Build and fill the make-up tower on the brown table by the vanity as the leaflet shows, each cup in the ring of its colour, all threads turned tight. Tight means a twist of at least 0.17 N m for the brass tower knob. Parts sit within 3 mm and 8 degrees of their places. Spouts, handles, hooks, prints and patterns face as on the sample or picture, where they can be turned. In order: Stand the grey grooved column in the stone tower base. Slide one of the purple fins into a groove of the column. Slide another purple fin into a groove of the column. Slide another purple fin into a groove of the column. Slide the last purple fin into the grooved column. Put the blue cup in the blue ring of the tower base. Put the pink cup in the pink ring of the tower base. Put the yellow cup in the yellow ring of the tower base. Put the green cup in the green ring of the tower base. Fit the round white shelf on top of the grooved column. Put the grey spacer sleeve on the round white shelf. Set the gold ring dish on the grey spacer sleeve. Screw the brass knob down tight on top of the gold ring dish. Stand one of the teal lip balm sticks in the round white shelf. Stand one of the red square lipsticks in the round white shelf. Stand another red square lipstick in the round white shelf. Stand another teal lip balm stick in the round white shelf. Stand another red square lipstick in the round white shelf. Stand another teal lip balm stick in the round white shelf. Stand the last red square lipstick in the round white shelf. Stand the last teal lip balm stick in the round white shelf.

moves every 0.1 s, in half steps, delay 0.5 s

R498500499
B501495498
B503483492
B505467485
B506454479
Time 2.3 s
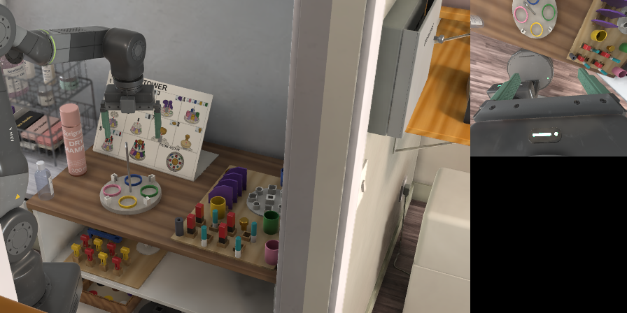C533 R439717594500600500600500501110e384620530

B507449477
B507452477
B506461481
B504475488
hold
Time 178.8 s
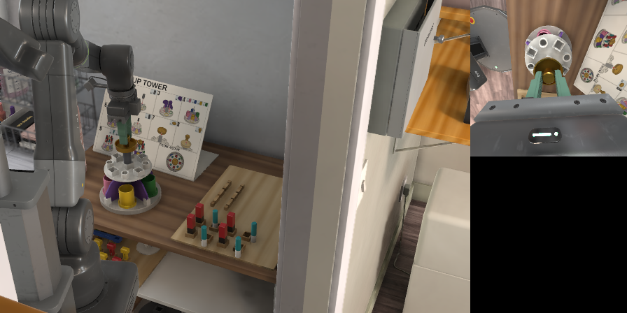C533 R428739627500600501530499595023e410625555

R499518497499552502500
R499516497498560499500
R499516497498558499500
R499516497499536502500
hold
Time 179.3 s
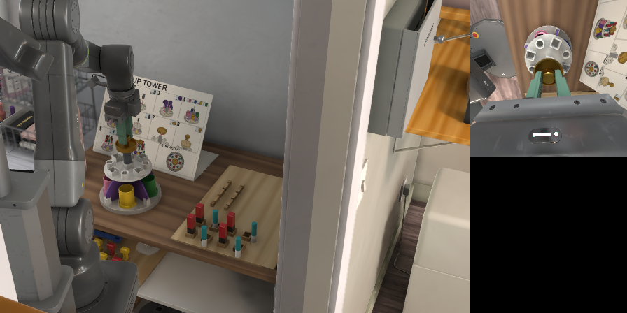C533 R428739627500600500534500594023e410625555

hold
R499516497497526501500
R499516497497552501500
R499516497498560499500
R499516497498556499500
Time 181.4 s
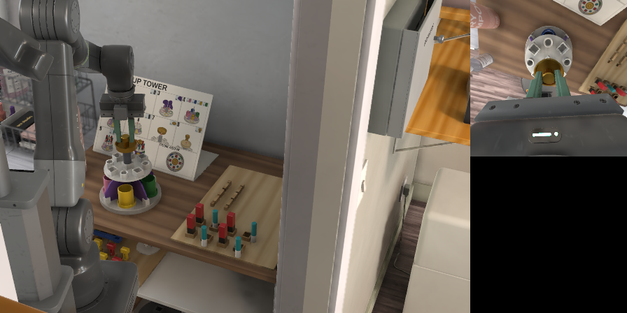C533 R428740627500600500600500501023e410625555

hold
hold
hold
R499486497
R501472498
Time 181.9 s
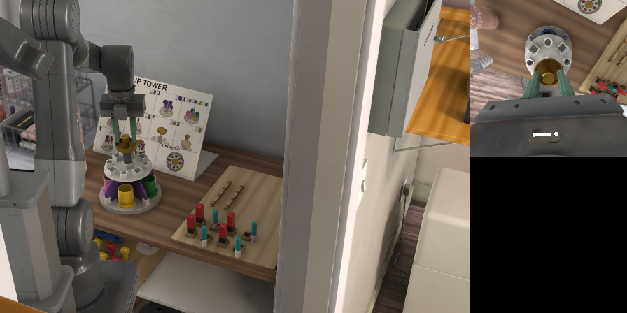C533 R428740627500600500600500500033e410625555

R509462492500496500500
R522460486500492500500
R544472471500484500500
R567492458500474500490
R581510449500470500500
R584522446500468500500
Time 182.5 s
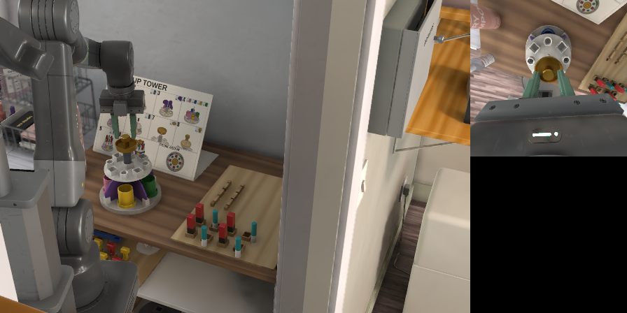C533 R429735626500600500600500501033e410624552

R584530446501468498500
R584536446499468497500
R584538446499468497500
R583540448500470500500
R583544450500470500500
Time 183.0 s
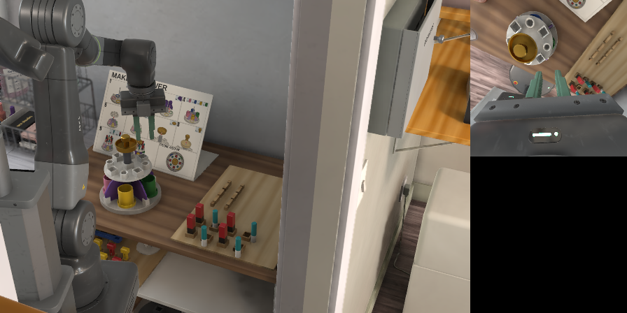C533 R445733616499600500598501522023e414622546

R580550451501470498500
R576556452499472497500
R569562454499474497500
R557568464501478498500
R540570476501484498500
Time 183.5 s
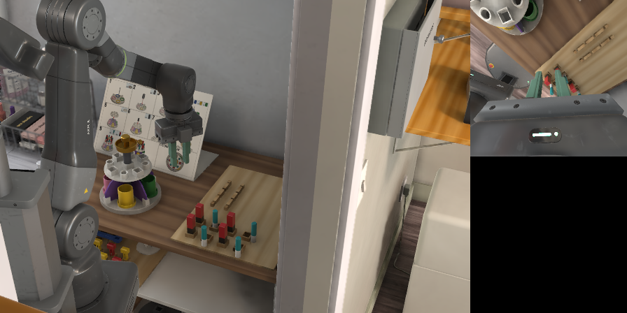C533 R468743602499600500587501550023e422624548

R522556486
R506538494499496497500
R501518496
R498504499500500500500
R498498499
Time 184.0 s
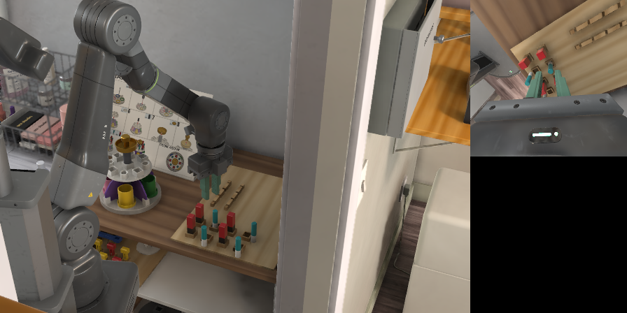C533 R487760591499600500572500569023e437629556

hold
hold
hold
hold
R496498501
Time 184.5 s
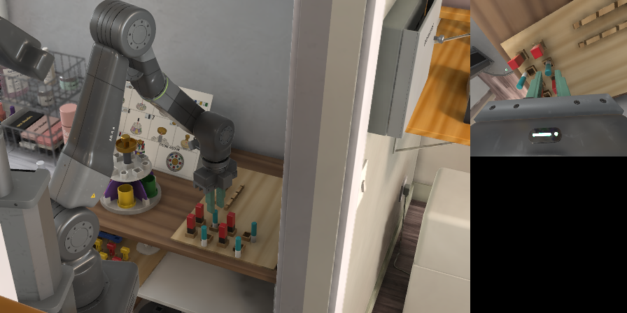C533 R489767589500600500570500571023e443633562

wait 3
R499510497
R499522497
R499526497
R499522497
R498514499
hold
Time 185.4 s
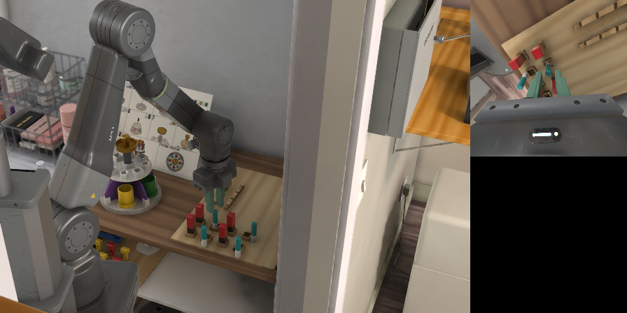C533 R488767590500600500570500571023e443633562

hold
R498498499500500500487
hold
hold
hold
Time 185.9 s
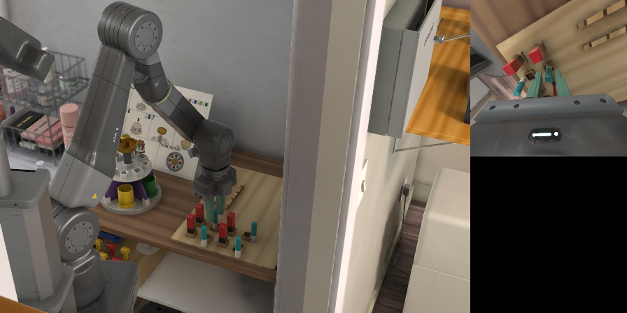C533 R488773589500600500570500571023e446636565

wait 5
R499498497501500498497
R499498497501500498497
R498498499500500500497
R498498499500500500497
R498498499500500500497
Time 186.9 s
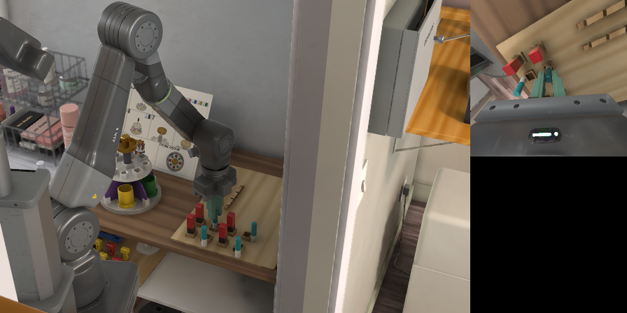C533 R488773589500600500570500571013e446636565

R498486499500500500497
R500472500500500500497
R497456501500500500497
R493440502500498500497
R479424512500492500497
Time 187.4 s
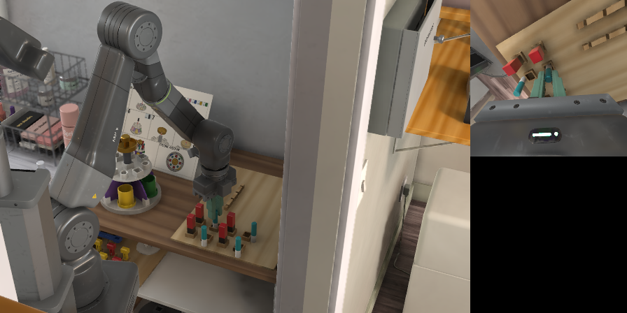C533 R488773589500600500570500571013e446636565

R462420525500484500497
R443432542500476500497
R431448553500470500497
R423460558500468500497
R419466559502468501497
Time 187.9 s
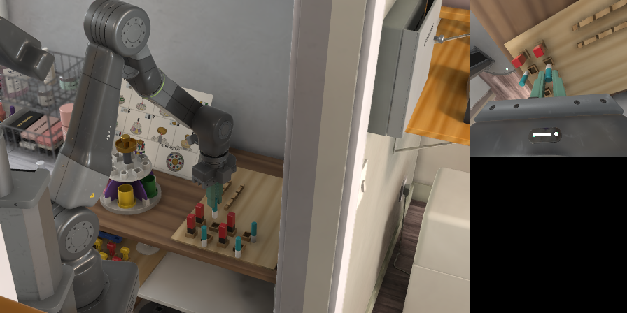C533 R487759591500600500568500573013e438629557

R419470559501466503497
R420472559499466502497
R420474561500466500497
R419478559502466501497
R424490554501468503497
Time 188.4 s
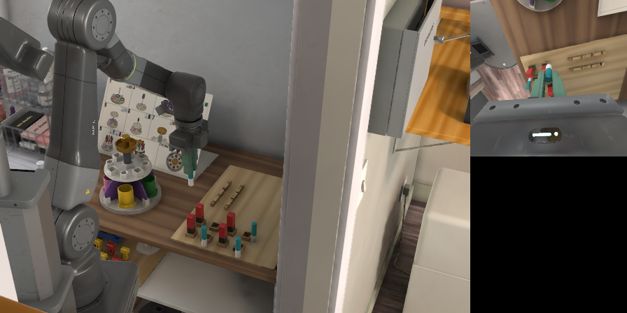C533 R468745605501600500546500589013e424625551

R435504548499472502497
R459516533500482500497
R480522516502492501497
R492514504502498501497
R498504499500500500497
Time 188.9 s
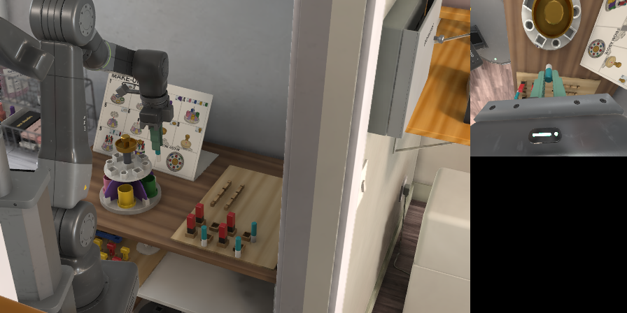C533 R448739620500600500518500598013e417624553

R501500498502500501497
R501498498502500501497
R501500498500500500497
R500508500499500502497
R498516499499500502497
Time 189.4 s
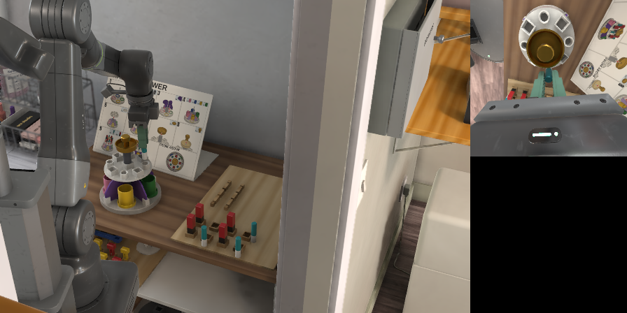C533 R440743626500600500506500600013e414626559

R499514497498500499497
R501512498498500499497
R501514498500500500497
R501518498500500500497
R499516497500500500505
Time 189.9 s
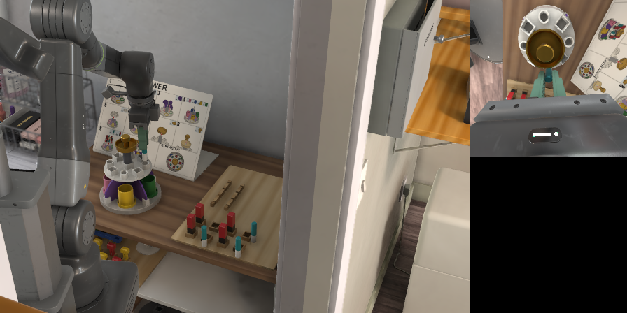C533 R440745626499600500506500600013e415627560

R499512497
hold
R500502500
hold
hold
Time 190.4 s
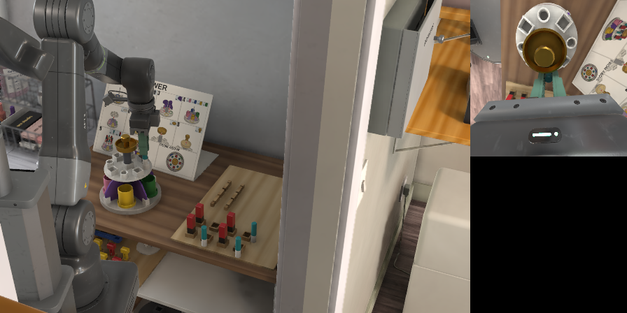C533 R440749626500600499506501600013e415628563

R501500498502500501510
R499500497500500500506
R499500497500500500500
R500498500
hold
hold
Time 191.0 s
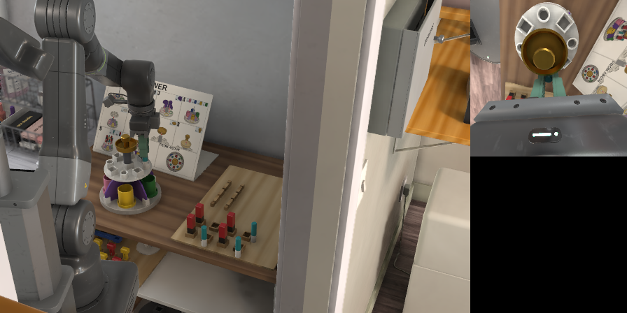C533 R440750626500600499506501600013e415628564

hold
hold
R499486497
R501472498
R504462495
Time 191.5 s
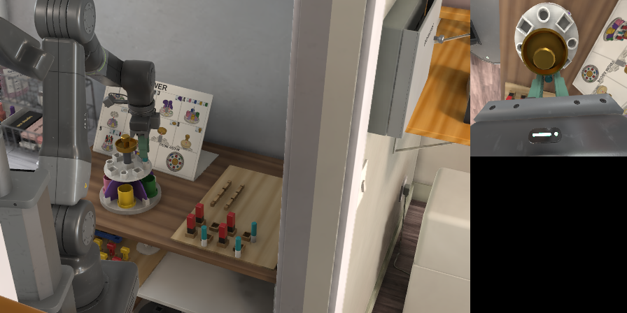C533 R440750626499600499506501600019e415628564

R510460489500502500500
R531474472500510500500
R552492454500516500507
R567512440500518500500
R575524435501520498500
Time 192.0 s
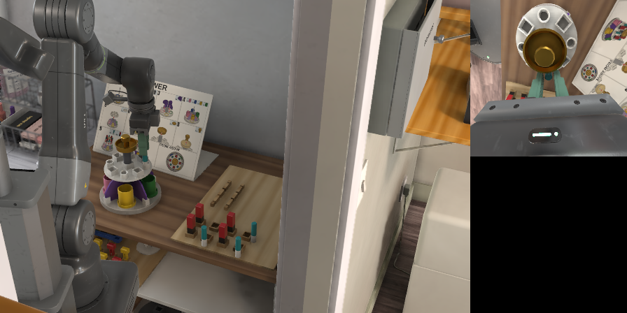C533 R440746626499600499506501600019e415627560

R578532434501522498500
R576534433500520500500
R575540435498520499500
R569548439499520497500
R557560450501516498500
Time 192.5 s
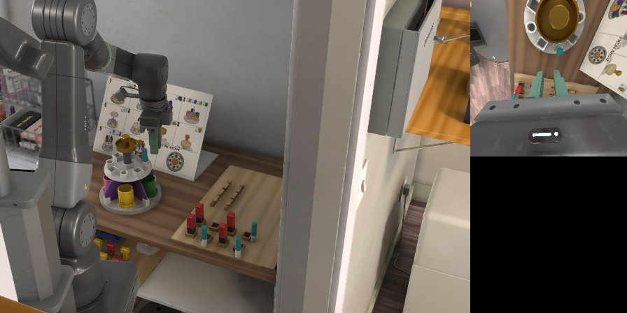C533 R451743617499600500516500599020e418625554

R543566462501512498500
R524554479
R507536492
R501518498
hold
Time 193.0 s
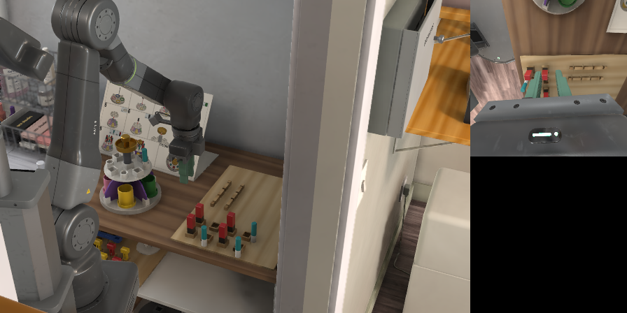C533 R473755598499600500537500593026e431628557

hold
hold
R498510499
R498522499
R498526499
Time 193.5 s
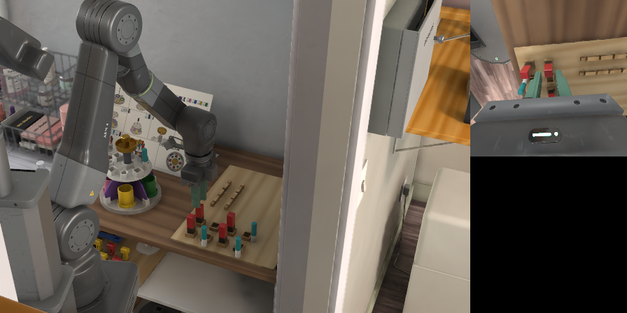C533 R478766594500600500540500592026e437631562

R499524497
R499514497
R498504499
hold
R498498499500500500486
hold
